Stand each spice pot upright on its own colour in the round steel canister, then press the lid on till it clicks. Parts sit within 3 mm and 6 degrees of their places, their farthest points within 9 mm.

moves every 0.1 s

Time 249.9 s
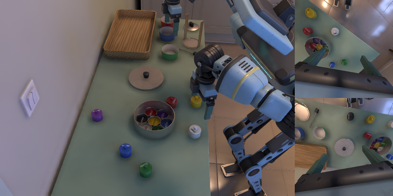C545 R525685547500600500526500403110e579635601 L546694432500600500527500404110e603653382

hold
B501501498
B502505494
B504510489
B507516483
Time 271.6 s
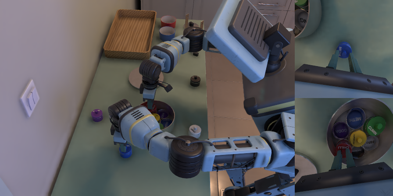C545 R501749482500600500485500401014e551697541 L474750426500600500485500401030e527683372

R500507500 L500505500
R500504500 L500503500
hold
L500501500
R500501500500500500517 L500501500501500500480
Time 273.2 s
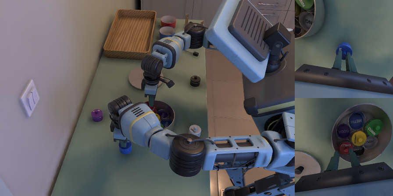C545 R503743483500600500485500401031e553692545 L474745427500600500485500401013e527679371

R532488529 L518471514
R536494533 L523476519
R537499533 L527484523
R537501533 L529490525
R537502533e532499535 L531494525e500490509
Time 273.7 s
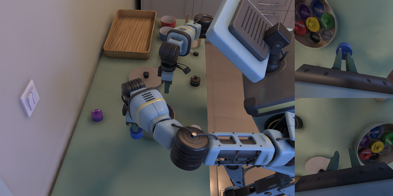C545 R521739500500600500485500401031e566693566 L486732436500600500485500401013e528673373

R537503533e536498535 L531497525
R537503533 L531499526
R537504533 L531501526
R537504533 L530501526
R537505533 L531503526
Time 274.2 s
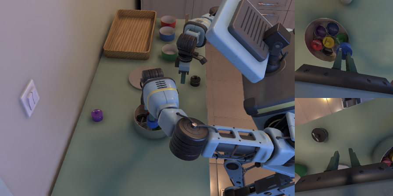C545 R543741520500600499485499401031e588693583 L504732452500600500485500401013e528670379

R536506532501500500500 L530504525e500496518
R531506528 L526504522e501494518
R525505523 L521503517e501496514
R518504516 L515504512e500500512
R511502510 L509502508e500501506
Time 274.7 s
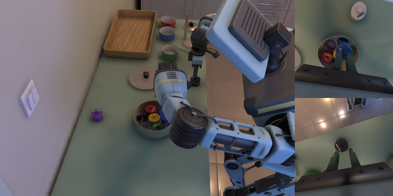C545 R558743534499600500485500401031e610692592 L517734463500600500485500401013e528668388

R505501505 L505501504
hold
hold
hold
R499503500 L499508501
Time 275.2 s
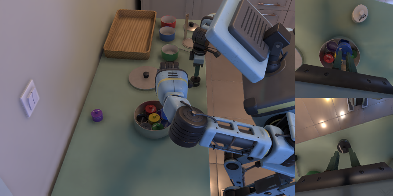C545 R559744535500600500485500401031e612692592 L518734464500600500485500401013e528669388

R499506500 L500516502
R499508500 L500522501
R499509500 L500524500
R499510500 L500523500
R499510500 L500519500
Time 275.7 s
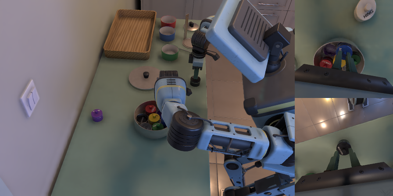C545 R559749535500600500485500401031e612694592 L518746465500600500485500401013e527675390

R500509500 L500515500
R500507500 L500511500
R500505500 L500507500
R500504500 L500503500
hold
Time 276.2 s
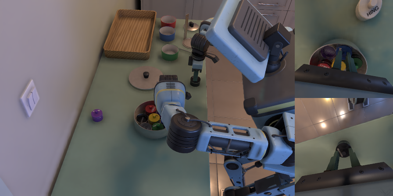C545 R559752535500600500485500401031e612695592 L518751465500600500485500401013e526678390

hold
R500500500500500500480 L500500500500500500517
hold
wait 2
R500500500500500500496
R500500500500500500496
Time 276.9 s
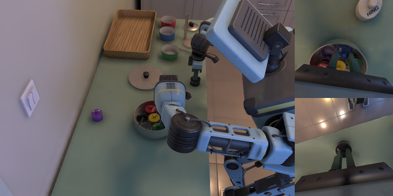C545 R559752535500600500485500401014e612695592 L518751465500600500485500401030e526678390

R500498500500500500505
R500492500e500498500 L500495500e501494502
R500484499e499494500 L501490500
R497473497e495490500 L502483499
R492466493 L504480496
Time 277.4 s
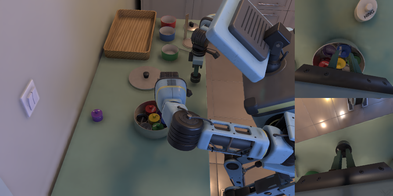C545 R558745535500600500485500401014e611692592 L518747465500600500485500401030e527675390

R482466483 L509480488
R472471474 L515483481
R465480468 L518489477
R462489465e448495476 L520494476
R461496464e450495471 L521497476
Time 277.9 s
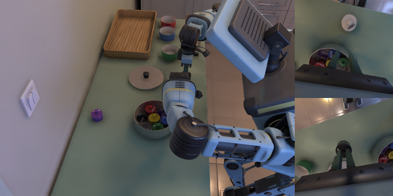C545 R543732521500600500485500401014e587689583 L527739455500600501485500401030e528670379

R460499464e453497468 L521499475
R461501464499500500500e458498467 L521501475
R461501464 L521502475499500499500
R461501464 L521500476
R461502464 L521502476e506496480
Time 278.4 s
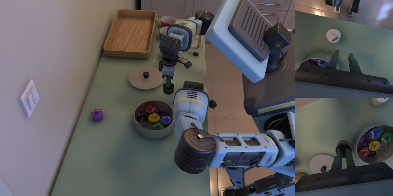C545 R520732498501600500485500401014e565688564 L540739440500600500485500401030e531668367

R461503464 L518502479
R460503465 L514502483
R460504465 L510501488
R461504465 L506501492
R466504470 L503501496
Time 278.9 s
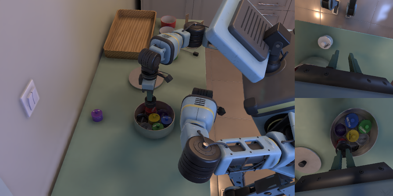C545 R499733479501600500485500401014e550688539 L546740433500600500485500401030e533667359

R472503476e489496464
R480503484
R487502490
R494501495
hold
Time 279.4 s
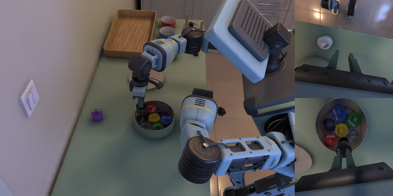C545 R491734472500600500485500401014e546687526 L546740433500600500485500401030e533667359

R500500500
hold
R500501500
R499507500
R499515500
R499521500
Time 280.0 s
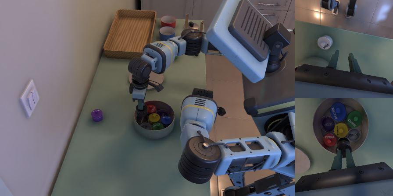C545 R491738472500600500485500401014e546689526 L546740433500600500485500401030e533667359

R500524500
R500523500
R500519501
R500515500
R500511500
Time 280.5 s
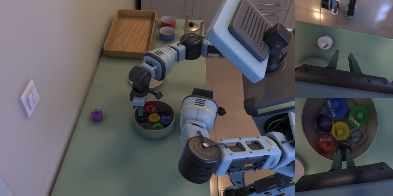C545 R491750472500600500485500401014e547695526 L546740433500600500485500401030e533667359

R500507500
R500503500500500500517
R500501500
hold
hold
R500499500
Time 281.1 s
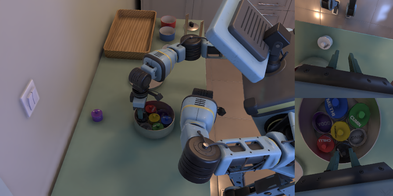C545 R491751472500600500485500401031e547696526 L546740433500600500485500401030e533667359

R500493500 L500499503
R500486501e500488502 L500499506
R500477504e500485503 L500499510
R502471509e502485509 L500499513
R504472521 L500499516
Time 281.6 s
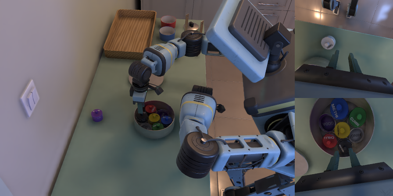C545 R491742473500600500485500401031e547691528 L546740437500600500485500401030e532667363

R506478534 L501500517
R507487542 L502501518
R508494545 L503503518
R508496545e516497536 L504505517e497499520
R508495544 L505506516
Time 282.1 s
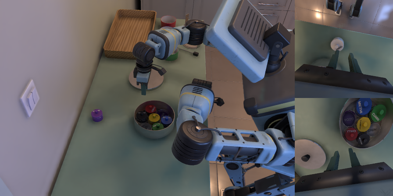C545 R495735496500600500485500401031e553688546 L547741446500600500485500401030e530667374

R507493538 L504506513
R505493530 L504506510
R503494521 L503505507
R502496513 L502503504
R501498506
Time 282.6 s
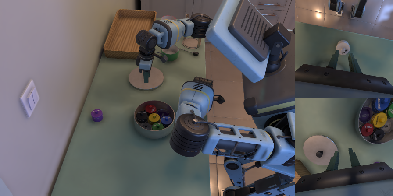C545 R497731510500600500485500401031e559687556 L549743452500600500485500401030e528668380

hold
L500500500
hold
L500501500
L500507501
L500514502
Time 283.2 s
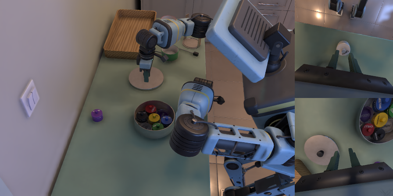C545 R497731511500600500485500401031e559687557 L549745452500600500485500401030e528669381

L500516501
L500514500
L500510500
L500507500
hold
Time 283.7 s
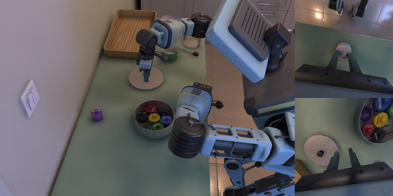C545 R497731511500600500485500401031e559687557 L549751452500600500485500401030e527673382

hold
L500500500500500500480
hold
hold
hold
L500499500500500500496
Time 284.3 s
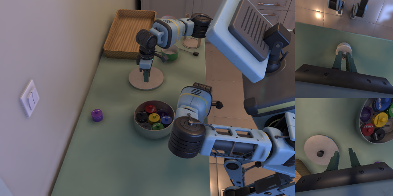C545 R497731511500600500485500401031e559687557 L549752452500600500485500401013e527673382

L500492500500500500496
L500484500500500500504
L497474501e504483495
L491467501e506479494
L477466502
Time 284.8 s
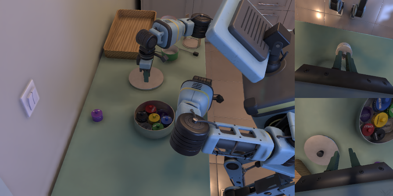C545 R497731511500600500485500401031e559687557 L547741452500600500485500401013e529667380

L464471504
L455480505
L451488506
L450495506e498505505
L449499506e498505508
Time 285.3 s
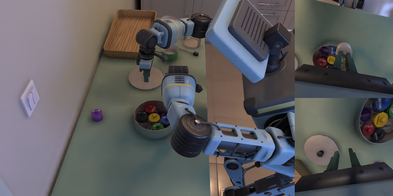C545 R497731511500600500485500401031e559687557 L523731455501600500485500401013e529667379

L449503506e497508512
L450505506e496512515
L457505506e497510516
L465506505e498509515
L475505503e499507510
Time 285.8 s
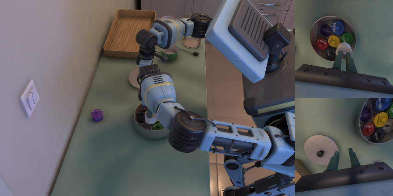C545 R497731511500600500485500401031e559687557 L499733457501600500485500401013e527672387

L484503502e499505508
L492501501e500501504
hold
L500500500
hold
L500501500
